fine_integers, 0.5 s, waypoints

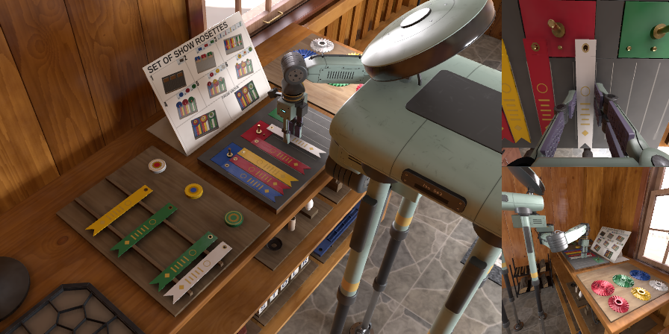R 512 -125 48, -2 0 -100, 1 -100 0, 29. Base. Camera -161 848 1132, 45 -52 -72, -76 -65 0
51249,-12503,4797,31412,122,-352,2905,0,0,0

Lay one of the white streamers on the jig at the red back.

51296,-12411,4350,31474,-9,-248,3814,-1,-1,0
